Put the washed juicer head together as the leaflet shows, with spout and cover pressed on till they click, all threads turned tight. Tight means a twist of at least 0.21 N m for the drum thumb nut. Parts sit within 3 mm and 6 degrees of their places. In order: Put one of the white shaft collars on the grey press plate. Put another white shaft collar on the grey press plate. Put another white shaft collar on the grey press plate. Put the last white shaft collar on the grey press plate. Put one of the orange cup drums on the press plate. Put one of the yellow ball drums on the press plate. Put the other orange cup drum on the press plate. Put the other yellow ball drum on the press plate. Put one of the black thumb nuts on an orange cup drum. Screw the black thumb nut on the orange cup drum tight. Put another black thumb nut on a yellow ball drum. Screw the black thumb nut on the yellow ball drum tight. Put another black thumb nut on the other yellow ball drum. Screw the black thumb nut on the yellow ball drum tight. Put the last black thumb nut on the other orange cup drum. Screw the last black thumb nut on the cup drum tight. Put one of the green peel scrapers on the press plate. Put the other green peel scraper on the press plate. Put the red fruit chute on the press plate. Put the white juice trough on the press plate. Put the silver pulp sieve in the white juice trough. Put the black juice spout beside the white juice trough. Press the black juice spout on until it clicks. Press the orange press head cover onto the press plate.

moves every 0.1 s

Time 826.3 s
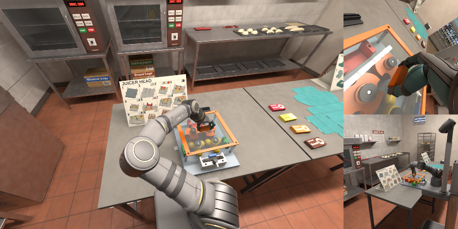C547 R545648361500600497598501522054t511508605i518576607m503575605e479585290 E488547

R500506500
hold
R500505500
R500499501
R500493501
R500492501
Rt503530494i499490501
hold
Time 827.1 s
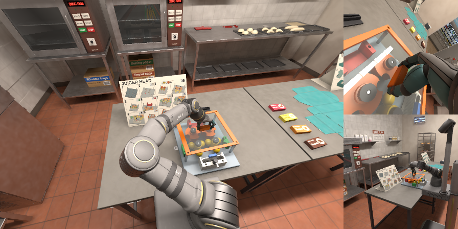C547 R545647361499600496598501522055t512508605i518576607m503575605e479584289 E488547

hold
R501498500
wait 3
R501500500501501500500
R501503500
R501506500
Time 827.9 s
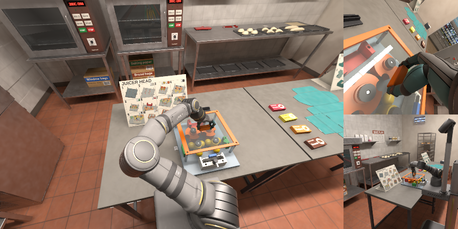C547 R545647361499600497598501521055t513508605i517576607m503575605e479584289 E488547

R500508500
R500508501
R500506501
hold
hold
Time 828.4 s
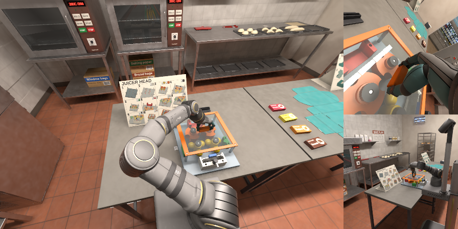C547 R545650361499600497598501521055t513508605i517576607m503575605e479585290 E488547

R501500500
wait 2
R501504500t501533492i500487501m501484498
R501508500t501534492
R501513500
R501516500
R501516500t503534492i500484501m500486498
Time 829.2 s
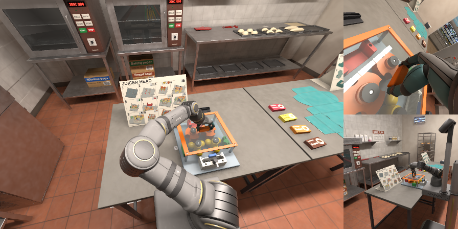C547 R545650362500600498598501521055t513508605i517576607m504574605e479585291 E488547

hold
hold
hold
R500510500
R500505500
R500500500
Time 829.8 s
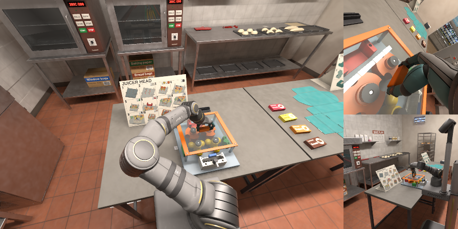C547 R545650362500600498598500521055t513507605i517576608m503574605e479585291 E488547

R500496500
R500495500
hold
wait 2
R500499500t501527495i500488500m500489498
R500500501t500509500i500496501m500496500
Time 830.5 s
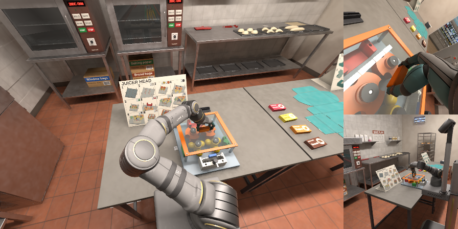C547 R545650361499600497598501521055t513507605i517575607m503574605e479585290 E488547

Rt500499500i500501500m500501500
R500498501t500499500i500501500m500501500
R500490500t500499500i500499500m500502500e499500498
R500478499t500499500i500499500m500503500e499497494
R499465495t500495500i500502500m500506500
R499455490501500500500t500489499i500507498
